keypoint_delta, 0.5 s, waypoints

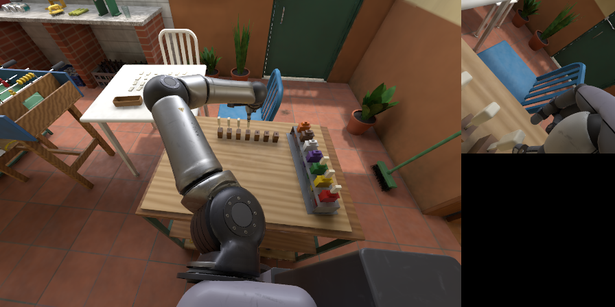R 80 490 588, 0 100 1, 11 -1 99, 17, tips 12 19 104, 13 60 105, 5 37 62, -8 34 55. Base. Head -85 52. Camera 1418, 0 79 61, 100 0 0

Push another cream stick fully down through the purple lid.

R501529501501499507498500489t500506500i500492500m500500500r500500500
